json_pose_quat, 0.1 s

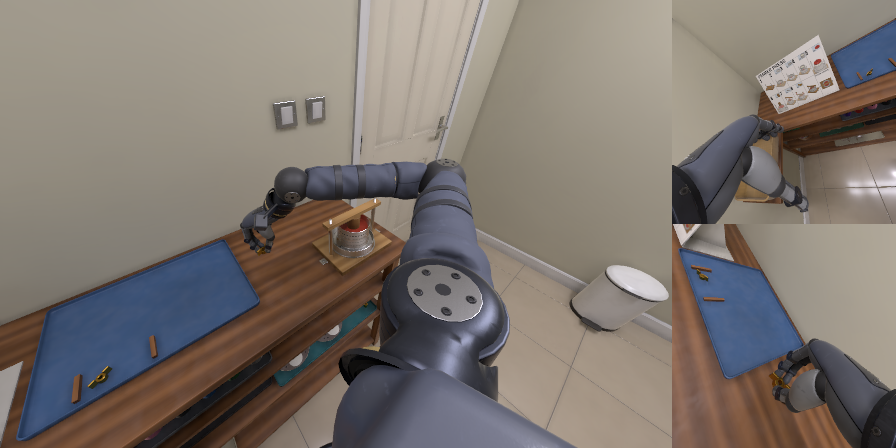R 482 -334 1021, 0 0 -100, 97 25 0, 9, tips 15 33 124, 24 58 125, 6 57 125, -10 43 56, -22 42 51. L 310 461 1235, 0 0 -100, -100 0 0, 96, tips 15 12 123, 21 -106 124, 4 -106 125, -13 -107 122, -28 -104 102. Base. Head -59 39. Camera 95 -73 1441, 41 -67 -63, -85 -52 0
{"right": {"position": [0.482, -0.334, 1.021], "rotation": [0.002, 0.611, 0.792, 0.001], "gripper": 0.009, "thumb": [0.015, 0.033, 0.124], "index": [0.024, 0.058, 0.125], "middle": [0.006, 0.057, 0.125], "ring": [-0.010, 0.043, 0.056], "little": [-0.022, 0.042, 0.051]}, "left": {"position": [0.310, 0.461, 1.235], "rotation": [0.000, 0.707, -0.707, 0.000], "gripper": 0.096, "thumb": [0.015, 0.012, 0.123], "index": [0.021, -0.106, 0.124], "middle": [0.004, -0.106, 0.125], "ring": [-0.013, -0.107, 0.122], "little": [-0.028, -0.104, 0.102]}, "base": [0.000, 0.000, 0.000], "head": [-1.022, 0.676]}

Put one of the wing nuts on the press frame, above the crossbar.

{"right": {"position": [0.464, -0.383, 1.032], "rotation": [0.002, 0.617, 0.787, 0.002], "gripper": 0.000, "thumb": [0.015, 0.047, 0.120], "index": [0.022, 0.051, 0.123], "middle": [0.006, 0.051, 0.123], "little": [-0.021, 0.041, 0.051]}, "left": {"rotation": [-0.001, 0.707, -0.707, 0.000]}}
